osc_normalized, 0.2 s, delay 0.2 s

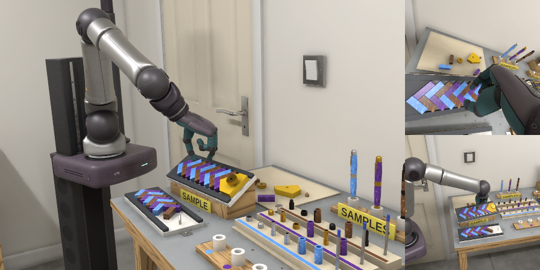R 529 -34 993, -11 11 -99, 69 72 0, 13, tips 15 27 124, 15 67 126, 6 43 74, -10 40 66, -21 39 59. Base. Camera 1246 -856 1295, -64 74 -22, 76 65 -4

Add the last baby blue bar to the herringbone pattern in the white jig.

[-0.006, 0.234, -0.033, -0.034, -0.055, 0.199, 0.72, 0.000, 0.000, 0.000, 0.000, 0.000, 0.000, 0.000, 0.000, 0.000, 0.000, 0.000, 0.000, 0.000, 0.000, 0.000, 0.000, 0.000, 0.000]
